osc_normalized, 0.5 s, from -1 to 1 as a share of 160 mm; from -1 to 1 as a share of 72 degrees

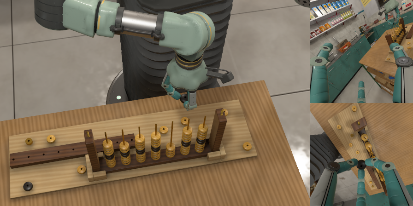R 495 -139 1079, 0 0 -100, 45 -89 0, 21, tips 0 -18 146, 16 10 146, -16 9 146. L 463 328 1140, 67 -74 -7, -74 -67 -4, 142, tips 0 82 147, 71 -41 147, -71 -41 147. Camera 1042 -401 2013, -50 17 -85, 31 95 0

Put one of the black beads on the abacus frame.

[0.141, -0.147, -0.033, -0.003, 0.003, -0.036, 0.91, 0.000, 0.000, 0.000, 0.000, 0.000, 0.000, 0.000, 0.000, 0.000, 0.002, -0.001, 0.000, 0.000, 0.000, 0.000, -1.00, 0.000, 0.000, 0.000, 0.000, 0.000, 0.000, 0.000, 0.000, 0.000]
